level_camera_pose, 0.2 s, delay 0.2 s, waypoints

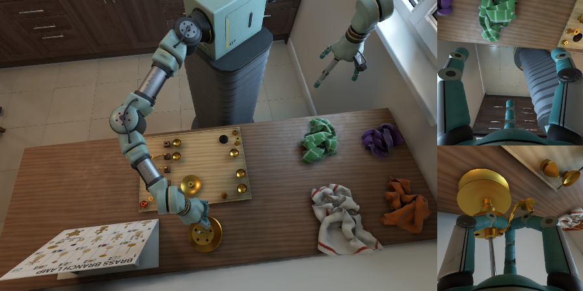R -71 866 66, 41 90 -15, 91 -39 17, 6, tips 0 -13 132, 8 5 132, -9 5 131. L 401 614 553, 0 100 0, -75 0 -66, 142, tips 0 82 147, 71 -41 147, -71 -41 147. Base. Camera 1010, -2 92 39, 100 2 0
R482717267541590485591461517006t500500500i500500500m500500500 L600653388500600500425500434142t500500500i500500500m500500500 B500500500

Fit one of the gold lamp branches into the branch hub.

R477717266531595493587475543000t500505497i498496497m501496499
